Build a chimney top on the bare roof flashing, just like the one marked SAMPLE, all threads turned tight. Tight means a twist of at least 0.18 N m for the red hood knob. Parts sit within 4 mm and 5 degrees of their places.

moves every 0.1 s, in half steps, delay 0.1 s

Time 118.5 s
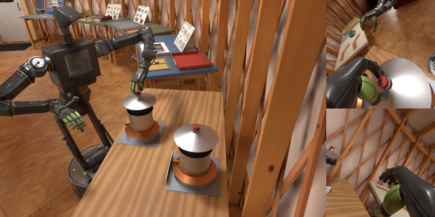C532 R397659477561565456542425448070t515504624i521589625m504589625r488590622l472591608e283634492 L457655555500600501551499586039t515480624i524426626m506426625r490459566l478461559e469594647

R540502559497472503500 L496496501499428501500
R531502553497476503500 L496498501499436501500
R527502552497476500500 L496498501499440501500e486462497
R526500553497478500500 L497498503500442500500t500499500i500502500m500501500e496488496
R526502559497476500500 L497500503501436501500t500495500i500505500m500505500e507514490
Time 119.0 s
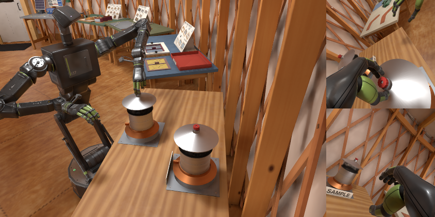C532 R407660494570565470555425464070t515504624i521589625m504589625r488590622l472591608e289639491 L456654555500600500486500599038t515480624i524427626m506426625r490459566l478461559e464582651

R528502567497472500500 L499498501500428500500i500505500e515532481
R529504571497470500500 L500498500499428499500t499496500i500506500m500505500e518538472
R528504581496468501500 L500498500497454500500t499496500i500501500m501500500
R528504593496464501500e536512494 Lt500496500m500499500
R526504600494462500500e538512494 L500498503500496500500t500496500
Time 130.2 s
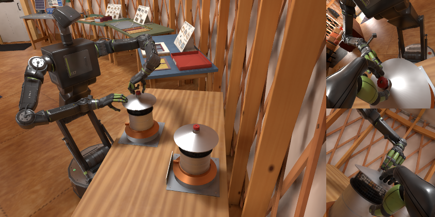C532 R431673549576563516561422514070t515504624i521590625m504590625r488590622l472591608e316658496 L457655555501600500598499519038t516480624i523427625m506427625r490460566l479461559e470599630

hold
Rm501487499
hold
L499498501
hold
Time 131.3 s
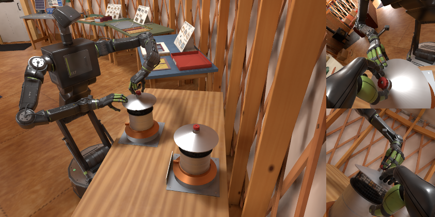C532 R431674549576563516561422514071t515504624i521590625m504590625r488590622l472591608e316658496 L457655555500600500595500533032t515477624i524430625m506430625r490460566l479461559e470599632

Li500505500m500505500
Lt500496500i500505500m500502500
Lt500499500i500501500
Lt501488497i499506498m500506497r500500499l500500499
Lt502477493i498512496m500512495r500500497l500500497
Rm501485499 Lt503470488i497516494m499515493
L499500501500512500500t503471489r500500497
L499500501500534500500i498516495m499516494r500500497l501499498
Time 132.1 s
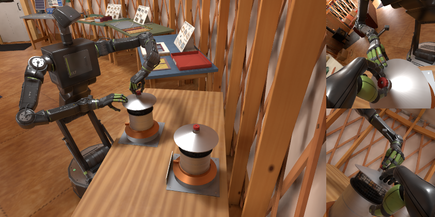C532 R431674549576563516561422514071t515504624i521590625m504590625r488590622l472591608e316658496 L457655555500600500595500533022t515472624i524436625m506435625r490460563l479461557e470599632

Rm500485499 L499500499500550500500l501499498e493502449
L499502499500556500500i498516495r500500497l501499498
L499502501501556499500m501513494l500500498
L498502504501556499500t496472489m501512495r500499497l500500498e487500449
L498502504501544499500
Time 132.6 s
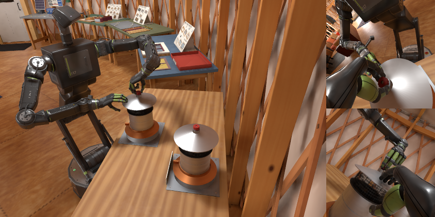C532 R431673549576563516561422514070t515504624i521590625m504590625r488590622l472591608e316658496 L457655554500600500600500491020t521471624i524435625m505438625r490460560l479460554e468600621

L498502504500522500500t493472489m500511495r500499498l500499498
hold
hold
Lt491471489r499499499l500499499
Lt495485496i499508498m500505498r500499500
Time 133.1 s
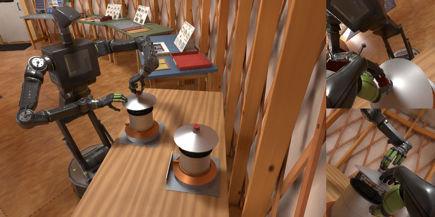C532 R431673549576562516561422514069t515504624i521590625m504588625r488590622l472591608e316658496 L457655554500600500596500471020t522472624i524435626m505439624r490458557l478458551e467600616

Rm500488499 Lt501500500i500500501m500501500r500500501l500500501
Lt500502500i500498500m500498500r500501501l500501501
Lt500504500i500496500m500495500
Rm499489499 Lt497509500i500490499m500487500r500501502l500500501
Rm499490499 Lt494511500i500490500m501485500r500500504l500500502
Rm499490500 L501498501t494507500m501490501r500501503l501502506
Rm500491500 Lt495502500m501497501
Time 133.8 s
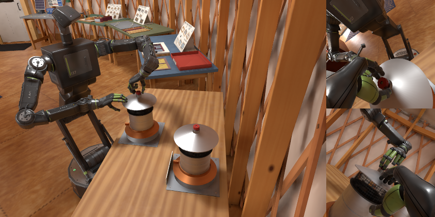C532 R431673549576562516561422514069t515504624i521590625m504587625r488590622l472591608e316658496 L457655555500600500596500471040t520481624i524426625m505427625r490459559l478459553e467600616

Lr500500502
Rm500492500 Lr500500502l500500502
R503508500 L499494501r500500502
R503502500m500492501 L500488503r500500502
R500494500m500493501 L500476503500498500500r500500502
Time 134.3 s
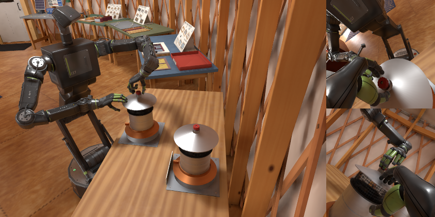C532 R431673549576563516561422514069t515504624i521590625m504587625r488590622l472591608e316658496 L457655554500600500596500471045t516483624i524424626m506424626r490460563l478461559e467600616

R493484498m500495501 L497460506r500500502
R477478497m500497500 L490450512500492500500r500500502
R458476493m500503500 L481450524500482500500e505472537
R438482490m500507500 L475458532500476500500
R427488487e425476494 L471472536500470500500
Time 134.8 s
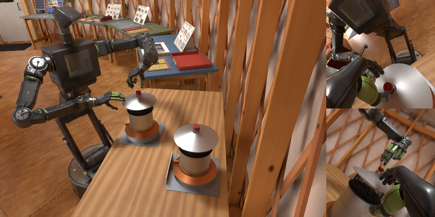C532 R426670548575564516563423514067t515504624i521590625m504582626r488590622l472591608e313653493 L455645557500600500598500478045t516483624i524424626m506424626r490460566l478461559e467595621

R424494484m500505499e418476501 L471482536500468500500
R427496484 L472488535500466500500
R438498487 L474490533500466500500
R456496492 L475490532499468501500
R475498497 L481490526500474503500
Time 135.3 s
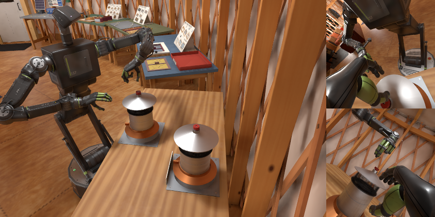C532 R407668544575564516563423514070t515504624i521590625m504590625r488590622l472591608e291648494 L448640566501600500600499508045t516483624i524424626m506424626r490460566l478461559e469593638

L487494521501482501500
L493496513500490500500
hold
R499498501
L497498500500500500500
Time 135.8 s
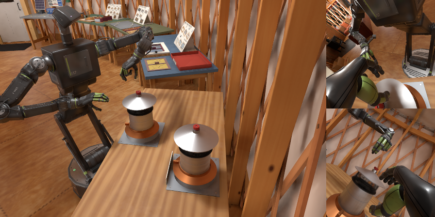C532 R404668543575564516563423514070t515504624i521590625m504590625r488590622l472591608e287647495 L445639571500600500597500523045t516483624i524424626m506424626r490460566l478461559e469593647

hold
hold
hold
hold
hold
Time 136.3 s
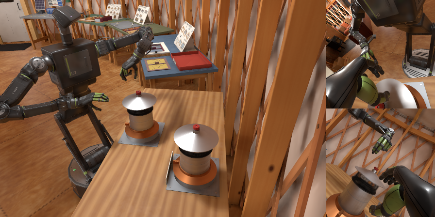C532 R404668543575564516563423514070t515504624i521590625m504590625r488590622l472591608e287647495 L445639570500600500597500523045t516483624i524424626m506424626r490460566l478461559e469593647

hold
hold
hold
hold
hold
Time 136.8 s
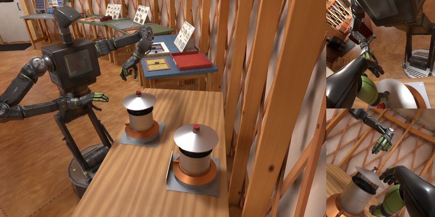C532 R404668543575564516563423514070t515504624i521590625m504590625r488590622l472591608e287647495 L445639570500600500597500523045t516483624i524424626m506424626r490460566l478461559e469593647

done
